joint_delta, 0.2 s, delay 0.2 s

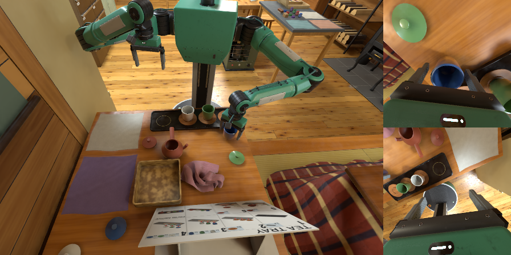R joints 89 44 -60 119 -76 115 -102, 461 -197 314, 0 0 -100, 0 -100 0, 110. L joints 72 46 -83 107 77 -88 30, 553 212 41, -1 0 -100, -50 -86 0, 90. Torso joints 526. Base. Camera 1134 102 725, -64 -10 -76, -17 98 2

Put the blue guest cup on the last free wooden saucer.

L500499499501498499502461
